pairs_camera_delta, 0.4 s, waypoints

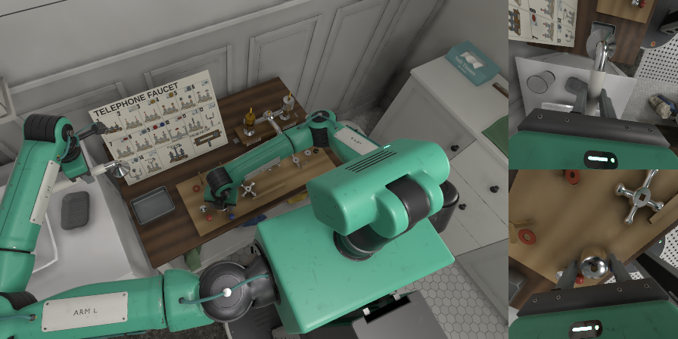R -120 136 1167, -6 47 88, 99 15 -1, 61. L -456 14 862, -7 46 88, 49 78 -38, 23. Base. Camera 1141, 7 -46 -88

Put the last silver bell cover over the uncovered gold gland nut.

R: position x=+1 y=+0 z=+0 rotation rx=+0.3 ry=-0.2 rz=+0.1 grip=-39 | L: position x=+0 y=-1 z=-1 rotation rx=+0.0 ry=+0.0 rz=+0.0 grip=-23 | base forward=+0 left=+0 turn_left=+0.0
